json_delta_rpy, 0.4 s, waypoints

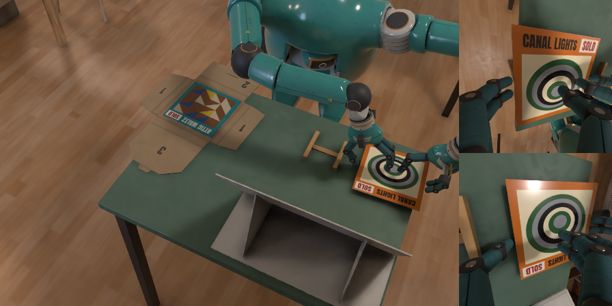R 464 251 39, 4 37 -93, 7 92 38, 72, tips 0 -45 145, 12 44 147, -12 44 147. L 474 374 39, -3 -37 -93, -7 -93 37, 73, tips 0 45 146, 12 -44 146, -12 -44 147. Base. Camera 1352 143 1075, -59 -21 -78, -33 95 0

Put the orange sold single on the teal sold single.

{"right": {"position": {"x": 0.6, "y": 9.2, "z": 4.6}, "rotation": {"roll": 0.0, "pitch": -0.1, "yaw": 0.0}, "thumb": {"thumb_x": 0.0, "thumb_y": 0.3, "thumb_z": 0.1}, "index": {"index_x": 0.0, "index_y": 0.5, "index_z": 0.0}, "middle": {"middle_x": 0.0, "middle_y": 0.5, "middle_z": 0.0}}, "left": {"position": {"x": -0.4, "y": -9.8, "z": 4.1}, "rotation": {"roll": 0.0, "pitch": -0.1, "yaw": 0.1}, "grip": 0.57, "thumb": {"thumb_x": 0.0, "thumb_y": -0.1, "thumb_z": -0.7}, "index": {"index_x": 0.0, "index_y": 0.2, "index_z": 0.7}, "middle": {"middle_x": 0.0, "middle_y": 0.4, "middle_z": 0.7}}, "base": {"forward": -0.1, "left": -0.1, "turn_left": 0.0}}
